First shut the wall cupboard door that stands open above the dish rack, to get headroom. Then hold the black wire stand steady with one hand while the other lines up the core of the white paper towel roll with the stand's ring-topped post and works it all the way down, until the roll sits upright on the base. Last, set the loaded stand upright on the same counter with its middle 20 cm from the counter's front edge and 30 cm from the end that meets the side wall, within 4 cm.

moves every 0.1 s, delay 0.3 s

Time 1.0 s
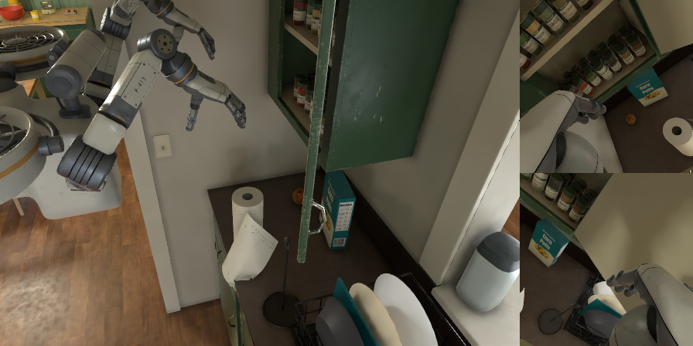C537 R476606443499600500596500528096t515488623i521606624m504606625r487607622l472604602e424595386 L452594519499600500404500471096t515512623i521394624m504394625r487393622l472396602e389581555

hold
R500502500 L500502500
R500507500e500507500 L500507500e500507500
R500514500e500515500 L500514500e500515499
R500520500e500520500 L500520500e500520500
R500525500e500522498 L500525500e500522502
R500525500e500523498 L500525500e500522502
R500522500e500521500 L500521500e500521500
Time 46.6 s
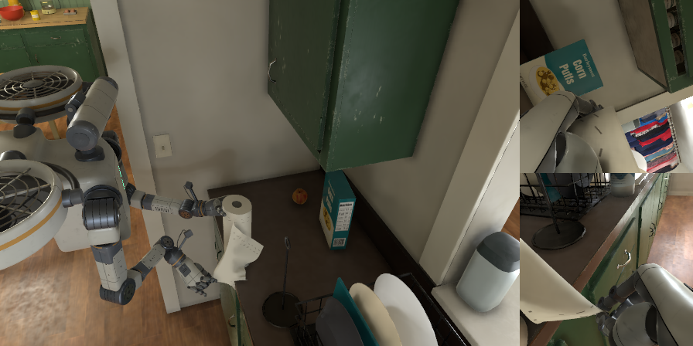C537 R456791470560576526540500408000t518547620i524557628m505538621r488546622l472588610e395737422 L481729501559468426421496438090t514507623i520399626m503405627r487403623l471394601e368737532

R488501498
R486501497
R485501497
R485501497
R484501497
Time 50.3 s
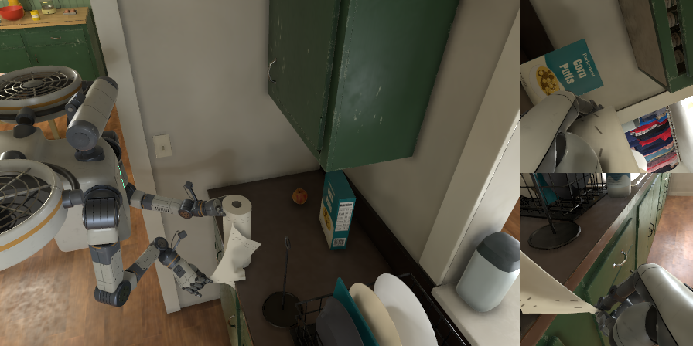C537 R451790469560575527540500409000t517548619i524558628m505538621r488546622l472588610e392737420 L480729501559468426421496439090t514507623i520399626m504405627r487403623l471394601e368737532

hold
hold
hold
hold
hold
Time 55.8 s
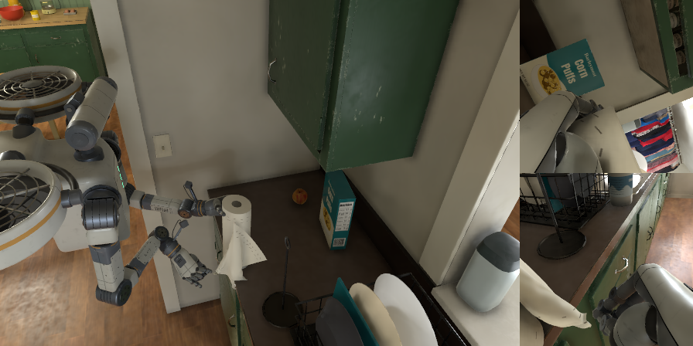C537 R454779471559577526540500408000t516549619i522552626m505539621r488547622l472588610e393737420 L480729502560468427422494438090t514508623i520400626m504405626r488405622l471394601e368737532

R511492494t500497500i500488496m499506503e502500498
R508495497t499488503i500494498m499508504 Lt500479502i500508502m500512500
R503498499t498485504i498497499m499509504l500503499
Rm499507504
hold
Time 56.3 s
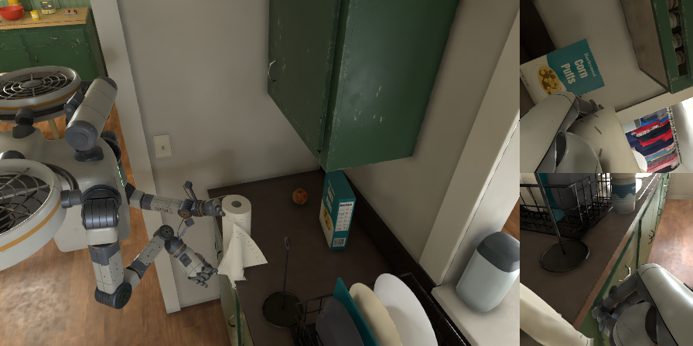C537 R459774468559577526540500408000t516546619i523552626m505542621r488550622l472587610e394737418 L480729501560468427421495438090t513508623i520400626m504405626r488404622l471394601e368737531

R500500500t500502499i500497499m500499500
Rt500499502i500502501m500501501l500498500 Lt501479502
Ri500502501l500498500 L500500500500500499500
Rl500499499
Rt500502501m500501500l500502499
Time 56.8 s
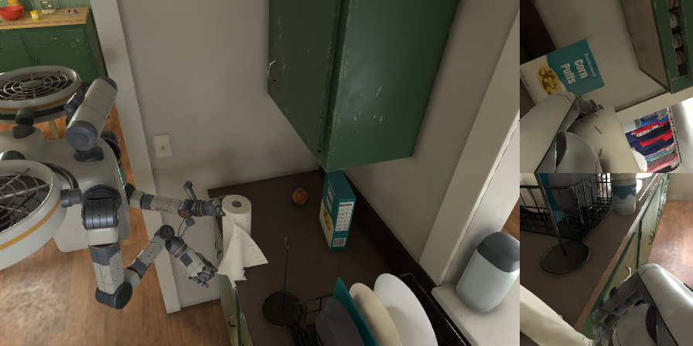C537 R460774468559577526540500408000t515536622i522549625m504549625r488550622l472587610e394737418 L480728501560468427421495438090t514507623i520400626m504405627r488404622l471394601e368737531

Rl500503498
Rt501504500i500499499l500505498
Rt501501500i500503500m500507500r500508500l499497500
R497502499t500488500i500519500m500516500r498520500l501490499 L505497504
R494503498t500475500i500532501m500528501r499531501l500501498 L510495508
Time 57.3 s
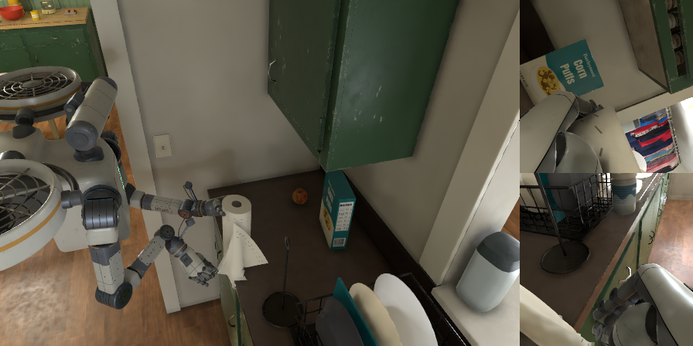C537 R460774468559577526540500408000t514536624i521551626m504550625r488550622l473583611e394737418 L480729501560468426421495438090t514507623i520400626m504405627r488404622l471394601e368737531

R492504498t500466500i499533500m500536500r500531500l500515496 L514495511
R491504498t500472500i499527500m500528500r501522500l500519496 L514497512
R491505498i500517499m500517499r501515499 L515499513
R491504499m500507499r500510499l500505498 L515499513
R494503499i500503499r500506499l499505498 L514500512t502479502m501513499
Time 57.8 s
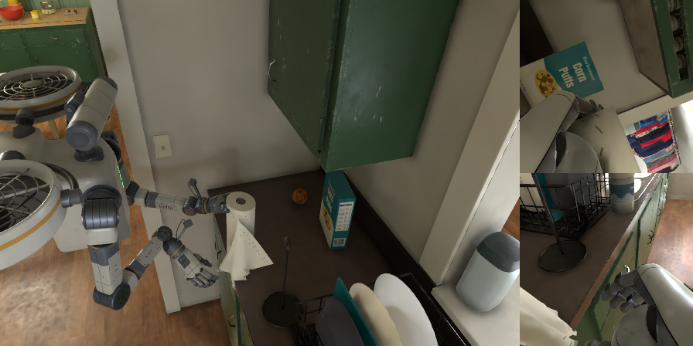C537 R456776467559577526540500408068t515505625i521587626m504589626r487587623l472592608e392736417 L485727506560468426421496438090t514507623i520400626m503405627r487404622l471394601e373736535

L512502510
L507502506
L503500503
hold
hold
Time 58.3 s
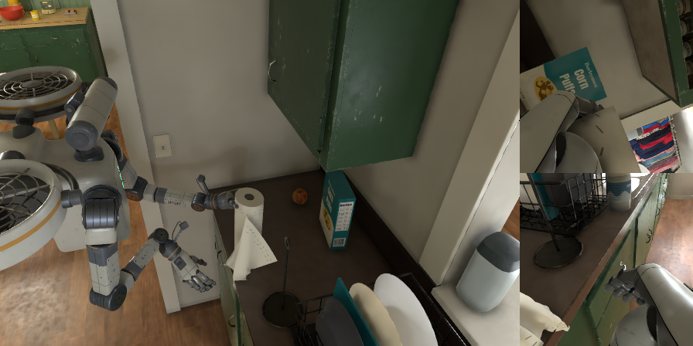C537 R454777466559577526540500408083t515498624i521596625m503596625r487596622l473595607e390736416 L492728511560468426421496438090t514507623i520400626m503405627r487404622l471394601e379735538

hold
hold
hold
hold
hold
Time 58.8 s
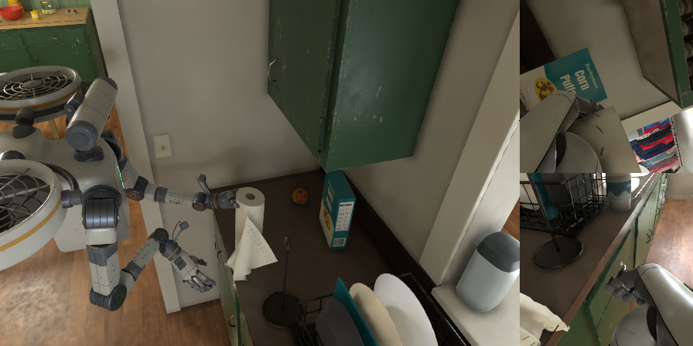C537 R454777466559577526540500408083t515498624i521596625m503596625r487597622l473595607e390736416 L492728512560468426421496438090t514507623i520400626m503405627r487404622l471394601e380734539

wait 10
R509503505500499502500
R520507511499498503500
R528510515498497504500
R531511516497497505500
R527510514498497504500e523501516
R521508510
R518506507500499501500
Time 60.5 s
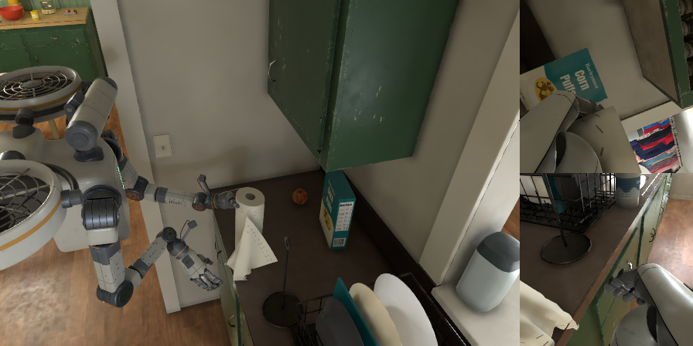C537 R463780471554580526543500410083t515498624i521596625m503596625r488597622l473595607e397737424 L492728512560468426421496438090t514507623i520400626m503405627r487404622l471394601e380735539

R517506507
R517506507
R517506506
R516505506
R516505506
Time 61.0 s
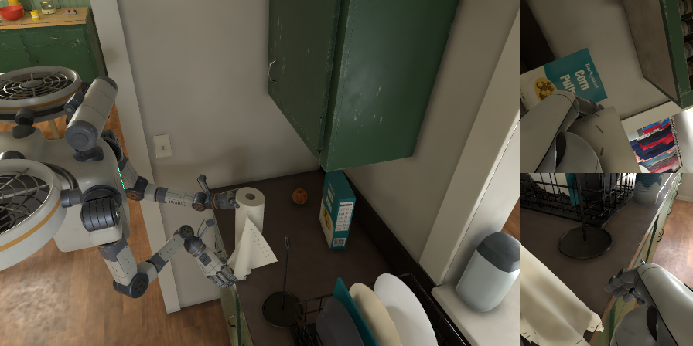C537 R473784476551582526545500411083t515498624i521596625m503596625r488597622l473595607e404737429 L492728512560468426421496438090t514507623i520400626m503405627r487404622l471394601e380734539

R516505506
R514505505
R508503503
hold
hold
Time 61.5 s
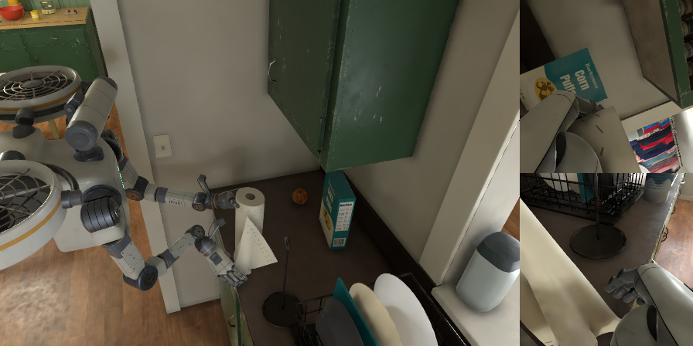C537 R483788479552582526545500410083t515498624i521596625m503596625r488597622l473595607e411736436 L492728512560468426421496438090t514507623i520400626m503405627r487404622l471394601e380734539

R500500499t500504500i500495500m501495500r500495500l500495502
R501500498
R501500497t500504500i500495500m500495500r500495500l500495502
R500500497t500504500i500495500m500495500r500495500l500495501
R500501497t500504500i500495500m500495500r500495500l500495500
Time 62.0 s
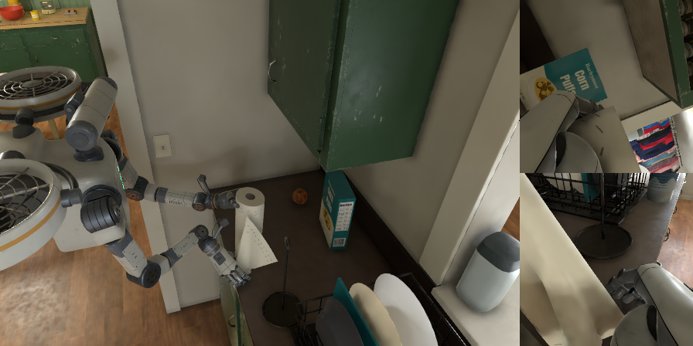C537 R485788479552582526545500410076t515501625i521592625m504592625r488593621l473592608e412736436 L492728512560468426421496438090t514507623i520400626m503405627r487404622l471394601e380734539

Rt500504500i500495500m500495500r500495500
R501500498t500504500i500495500m500495500r500495500l500496500
R501500497t500504500i500495500m500495500r500495500l500495500
R500500497t500504500i500495500m500495500r500495500l500494500
R500500497t500504500i500495500m500495500r500495500
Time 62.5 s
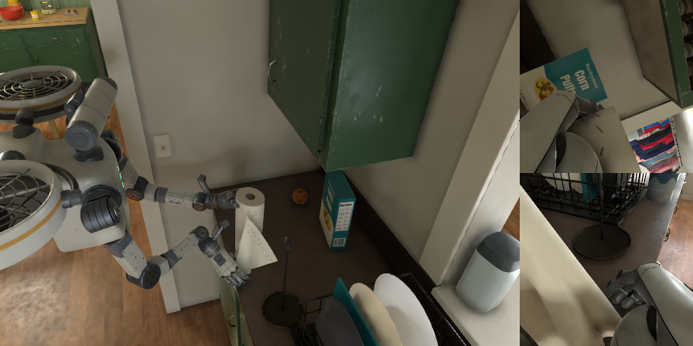C537 R485789478551582526545500411064t515506625i521585625m504585625r488586621l473585609e412736435 L492728512560468426421496438090t514507623i520400626m503405627r487404622l471394601e380734539

Rt500504500i500495500m500495500r500495500l500495500
R501500498t500504500i500495500m500495500r500495500l500495500
R501500498t500504500i500495500m500495500r500495500l500495500
R501500497t500505500i500495500m500495500r500495500l500495500
Rt500505500i500495500m500495500r500495500l500495500
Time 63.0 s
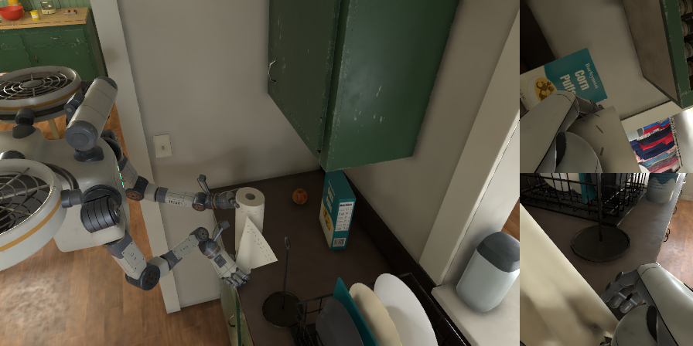C537 R485789477551582526545500411050t515512625i521577625m504577625r488578621l473576609e411736434 L492728512560468426421496438090t514507623i520400626m503405627r487404622l471394601e380734539

R500500498t500505500i500495500m500495500r500495500l500495500
Rt500505500i500495500m500495500r500495500l500495500
Rt500505500i500495500m500495500r500495500l500495500
Rt500505500i500495500m500495500r500495500l500495500
Rt500505500i500495500m500495500r500495500l500495500
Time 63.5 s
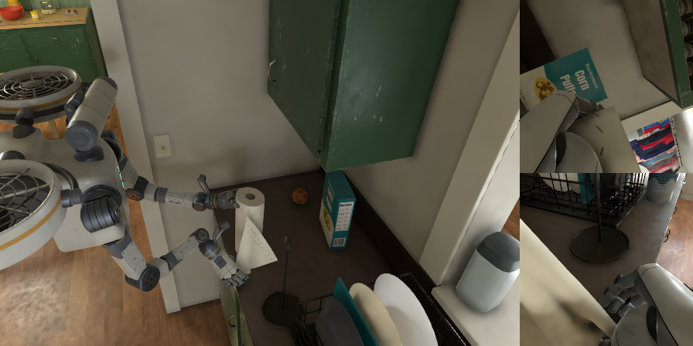C537 R486789476551582526545500411035t515519625i521569625m504569625r488570622l472568609e411736433 L492728512560468426421496438090t514507623i520400626m503405627r487404622l471394601e380734539

Rt500506500i500495500m500495500r500495500l500495500
Rt500506500i500495500m500495500r500495500l500495500
Rt500506500i500495500m500495500r500495500l500495500
Rt500506500i500495500m500495500r500495500l500495500
Rt500506500i500495500m500495500r500495500l500495500
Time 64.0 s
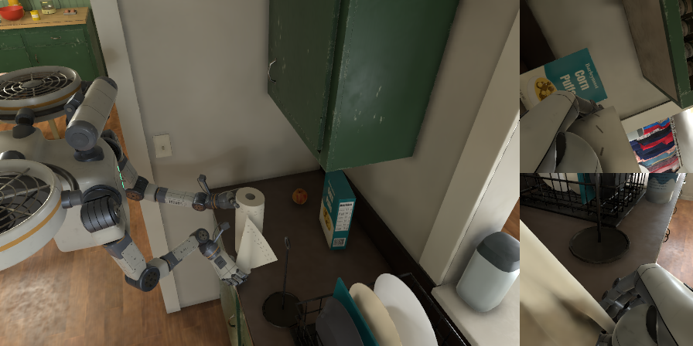C537 R486789476551582526545500410021t515526625i521562625m504562625r488563622l472561609e411736433 L492728512560468426421496438090t514507623i520400626m503405627r487404622l471394601e380734539

Rt500506500i500495500m500495500r500495500l500495500
Rt500506500i500494500m500495500r500495500l501495500
Rt500506500i500494500m500495500r500495500l501495500
Rt500506500i500494499m500495500r500495500
Rt500507500i500494499m500494500r500494500
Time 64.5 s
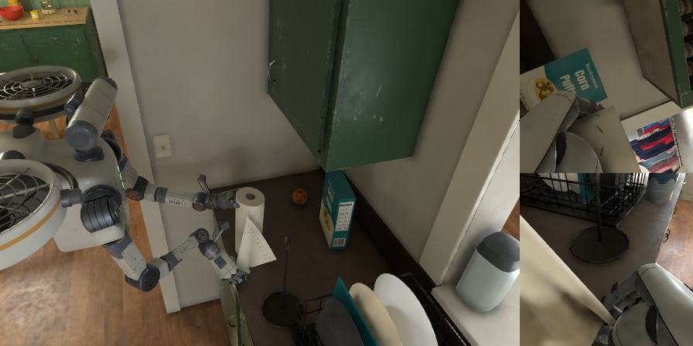C537 R486789476551582526545500410004t515536625i521554626m504554626r488555622l472553609e411736433 L492728512560468426421496438090t514507623i520400626m503405627r487404622l471394601e380734539

Rt500509499
Rt500511497i500493498m500497498
R500500500t502525491i499486495m500493496
Rt504536483i498480491m501490494
Rt504538481i496478490m501489494
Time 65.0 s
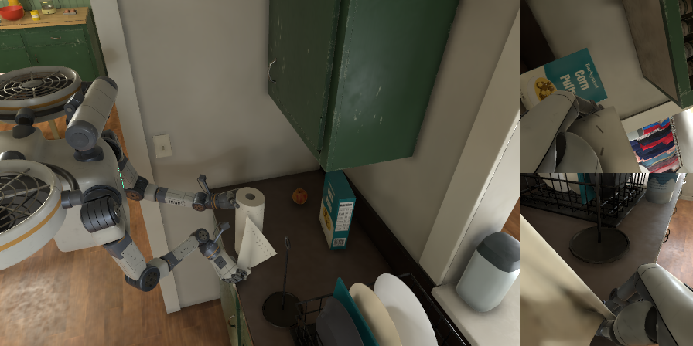C537 R486789476552582526545500411000t515537626i521552626m504550627r487549623l473549609e411736433 L492728512560468426421496438090t514507623i521400626m503405627r487404622l471394601e380734539

R500499500r500498499
R499497500
R498497500t505537482
R498497500e502499496
R499496500
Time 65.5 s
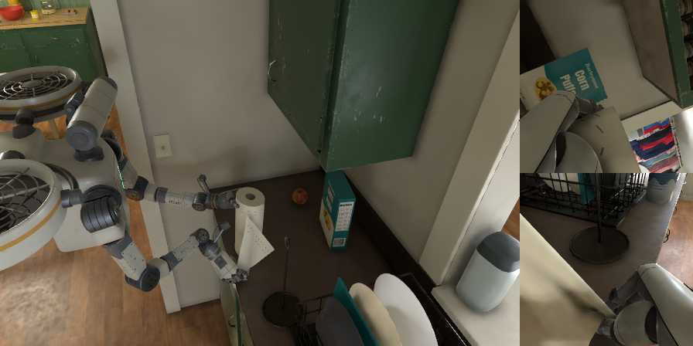C537 R486788476551582526545500411000t514540625i523551626m502549626r487548622l473549609e411736433 L492728512560468426421496438090t514507623i521400626m503405627r487404622l471394601e380734539

R499495500
R498496500
R498496500
R498495500
R498495500
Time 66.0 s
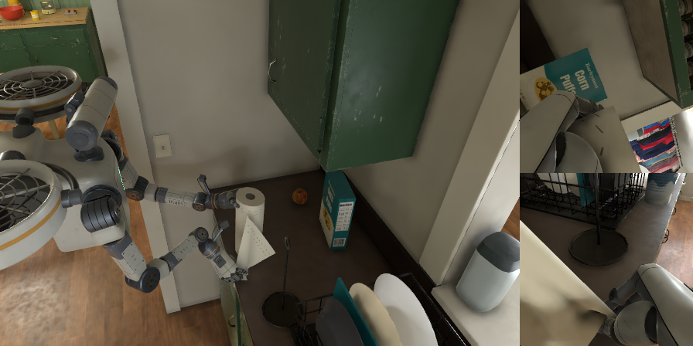C537 R485787475551582526545500411000t513541625i523551626m502550626r487548622l473549609e412736432 L492728512560468426421496438090t514507623i520400626m503405627r487404622l471394601e380734539

R498495500 L499499500500500499500
R498495500
R498494500
R497494501
R497494501
